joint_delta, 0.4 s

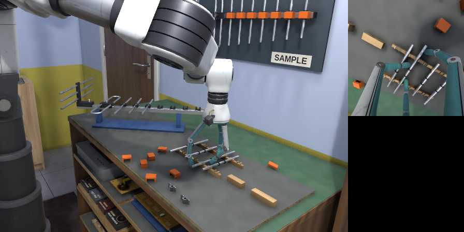R joints 62 60 -88 104 70 -73 -41, 517 -344 26, 0 0 -100, 3 100 0, 81, tips 0 8 193, 58 33 199, -58 33 199. Torso joints 487. Base. Camera -85 -903 453, 59 75 -32, 79 -61 2

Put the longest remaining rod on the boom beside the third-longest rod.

R499500500501499501501493t500510494i491495500m509495500 B500500500
